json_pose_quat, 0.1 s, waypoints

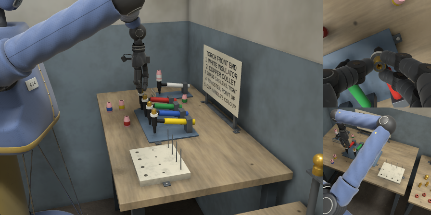R 556 212 137, 0 0 -100, 16 99 0, 7, tips 0 -16 177, 15 14 178, -15 13 178. Base. Camera 731 -1221 611, -5 93 -37, 100 4 -2
{"arm": {"position": [0.556, 0.212, 0.137], "rotation": [0.002, 0.080, 0.997, 0.000], "gripper": 0.007, "thumb": [0.000, -0.016, 0.177], "index": [0.015, 0.014, 0.178], "middle": [-0.015, 0.013, 0.178]}, "base": [0.000, 0.000, 0.000]}

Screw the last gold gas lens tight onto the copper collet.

{"arm": {"position": [0.554, 0.214, 0.137], "rotation": [0.000, 0.369, 0.929, 0.000], "gripper": 0.000, "thumb": [0.000, -0.015, 0.176], "index": [0.015, 0.013, 0.177], "middle": [-0.015, 0.013, 0.177]}}
